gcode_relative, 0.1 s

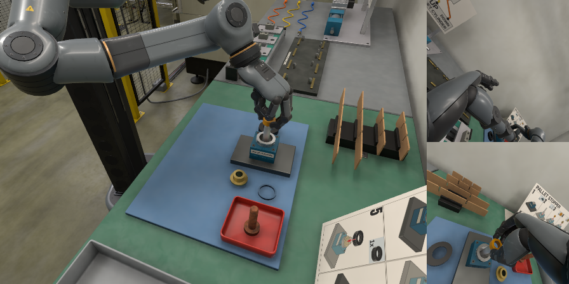R 513 -376 1001, 0 0 -100, 83 -56 0, 20, tips 17 29 123, 25 67 125, 6 65 124, -14 42 57. L 423 214 1154, 4 -99 16, -100 -4 0, 96, tips 17 13 122, 29 -106 124, 6 -107 125, -18 -107 121. Base. Camera 445 -858 1379, -9 72 -69, 99 10 -3

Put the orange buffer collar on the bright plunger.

T1 G91 G1 X0.1 Y0.0 Z-1.2 A0.0 B0.0 C0.0 S5.3
T1 M100 (thumb) -1.1 -0.1 0.3
T1 M100 (middle) 0.0 1.0 1.1
T1 M100 (ring) -0.2 1.8 -0.5
